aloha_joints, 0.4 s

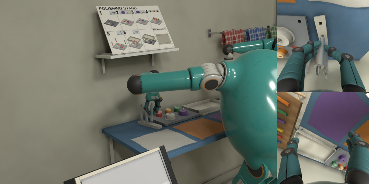R joints 111 70 -80 110 102 -86 -73, 464 -180 181, 0 0 -100, -73 68 1, 126, tips 0 -75 146, 12 74 147, -12 74 147. L joints 53 86 -34 116 -105 80 146, 475 365 89, 24 4 -97, -20 98 -1, 7, tips 0 11 145, 12 -12 146, -12 -13 146. Torso joints 430. Base. Camera -974 928 558, 93 -31 -21, -33 -94 -7
[0.928, 1.498, -0.596, 2.029, -1.825, 1.392, 2.554, 0.05, 0.000, 0.011, 0.145, 0.012, -0.012, 0.146, -0.012, -0.013, 0.146, 1.935, 1.214, -1.388, 1.924, 1.786, -1.501, -1.266, 1.00, 0.000, -0.075, 0.146, 0.012, 0.074, 0.147, -0.012, 0.074, 0.147, 0.430, 0.000, 0.000, 0.000]

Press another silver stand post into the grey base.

[0.967, 1.527, -0.601, 2.037, -1.785, 1.404, 2.555, 0.00, 0.000, -0.014, 0.131, 0.012, 0.009, 0.136, -0.012, 0.007, 0.136, 1.941, 1.218, -1.385, 1.926, 1.789, -1.505, -1.265, 1.00, 0.000, -0.075, 0.146, 0.012, 0.074, 0.147, -0.012, 0.074, 0.147, 0.428, 0.000, 0.000, 0.000]
